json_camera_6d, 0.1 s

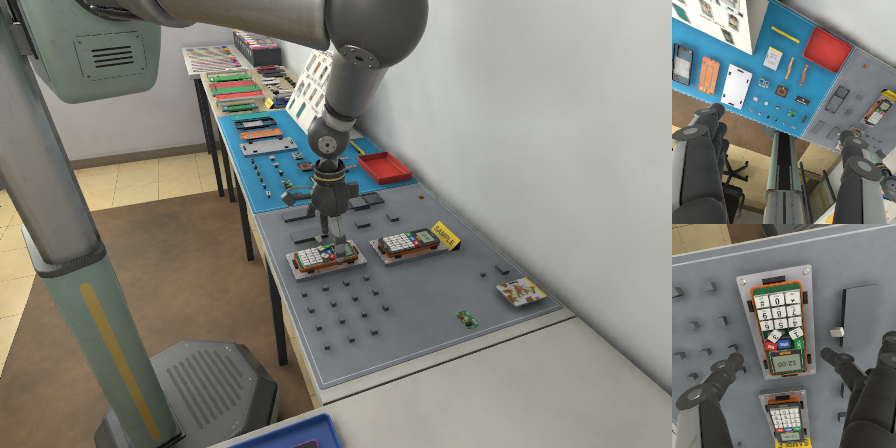R -10 35 841, 2 82 57, -29 -54 79, 90, tips 0 -57 145, 23 103 129, 0 50 147, -23 98 133. L -59 -543 1031, 0 83 56, 65 43 -63, 126, tips 0 76 145, 23 -74 147, 0 -74 147, -23 -74 147. Base. Camera 557, 0 -83 -56
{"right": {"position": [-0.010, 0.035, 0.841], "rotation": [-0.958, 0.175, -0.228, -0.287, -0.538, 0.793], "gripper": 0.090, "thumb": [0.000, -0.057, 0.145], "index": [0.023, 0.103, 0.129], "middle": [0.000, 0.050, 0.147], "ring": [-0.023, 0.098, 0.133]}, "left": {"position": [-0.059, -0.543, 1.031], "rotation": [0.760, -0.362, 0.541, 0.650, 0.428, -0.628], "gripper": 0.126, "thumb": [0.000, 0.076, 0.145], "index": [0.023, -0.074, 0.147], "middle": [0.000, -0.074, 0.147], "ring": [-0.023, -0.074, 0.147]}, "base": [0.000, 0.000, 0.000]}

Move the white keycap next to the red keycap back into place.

{"right": {"position": [-0.011, 0.036, 0.840], "rotation": [-0.974, 0.140, -0.180, -0.228, -0.547, 0.806], "gripper": 0.073, "thumb": [0.000, -0.049, 0.145], "index": [0.023, 0.102, 0.129], "middle": [0.000, 0.039, 0.141], "ring": [-0.023, 0.101, 0.129]}, "left": {"position": [-0.059, -0.543, 1.031], "rotation": [0.760, -0.362, 0.540, 0.650, 0.427, -0.628], "gripper": 0.126, "thumb": [0.000, 0.076, 0.145], "index": [0.023, -0.074, 0.147], "middle": [0.000, -0.074, 0.147], "ring": [-0.023, -0.074, 0.147]}, "base": [0.000, 0.000, 0.000]}
